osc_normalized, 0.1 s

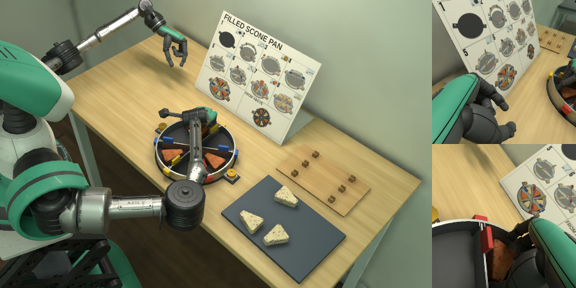R 567 28 890, 5 7 -100, 67 74 9, 42, tips 15 6 125, 15 83 125, 7 43 69, -10 41 61, -21 40 56. L 616 283 983, -31 -60 -74, -90 44 2, 9, tips 15 -30 124, 16 -64 125, 6 -43 74, -10 -40 66, -21 -39 60. Base. Camera 64 -899 2002, 35 57 -75, 86 -51 1

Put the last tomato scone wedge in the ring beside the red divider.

[-0.003, 0.003, 0.041, 0.000, 0.000, 0.000, 0.01, -0.001, -0.011, 0.000, 0.000, 0.037, 0.000, 0.000, 0.000, 0.008, 0.000, -0.001, 0.012, -0.002, 0.000, 0.007, 0.000, 0.000, 0.000, 0.000, 0.000, 0.000, 0.81, 0.000, 0.000, 0.000, 0.000, 0.000, 0.000, 0.000, 0.000, 0.000, 0.000, 0.000, 0.000, 0.000, 0.000, 0.000, 0.000, 0.000, 0.000]
